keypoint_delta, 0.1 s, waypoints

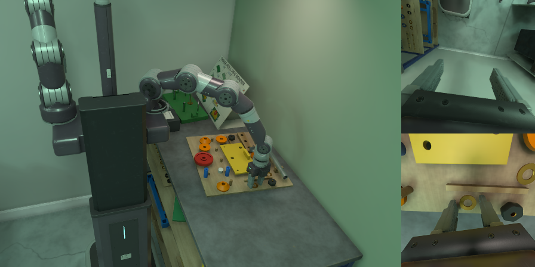R 334 1057 1125, 0 100 0, 89 0 46, 44. L -622 715 1430, 0 100 0, -95 0 -33, 94. Base. Camera 1082, 5 58 81, 100 -8 0

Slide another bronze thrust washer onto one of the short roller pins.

R501502500497499499497501499 L500500500500500499500500499 B500500501
